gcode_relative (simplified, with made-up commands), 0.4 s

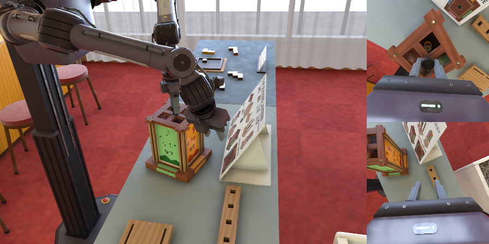R 669 -252 1134, 13 44 -89, 96 -28 0, 36. L 470 -5 1060, 1 0 -100, 52 -85 0, 32. Base. Camera 828 -1044 1694, -25 80 -54, 96 27 -6

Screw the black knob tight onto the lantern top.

T2 G91 G1 X0.0 Y0.6 Z0.0 A0.0 B0.0 C-38.3 S26.3
